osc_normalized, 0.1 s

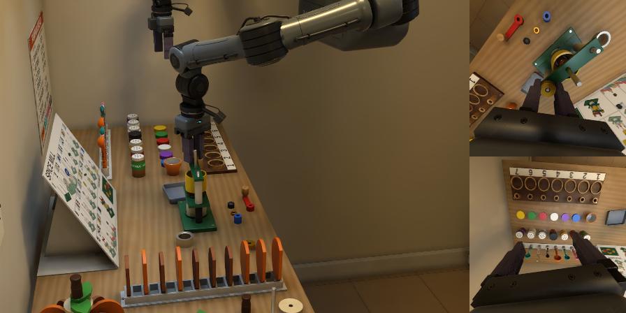R 361 -535 344, 0 0 -100, 0 100 0, 94. L 444 -49 169, 0 0 -100, 91 40 0, 29. Base. Camera 1014 1463 868, -38 -83 -40, -91 41 1

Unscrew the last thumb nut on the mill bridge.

[0.000, 0.000, 0.000, 0.000, 0.000, 0.000, -1.00, 0.000, 0.000, 0.000, 0.000, -0.001, 0.342, 1.00, 0.000, 0.000, 0.000]
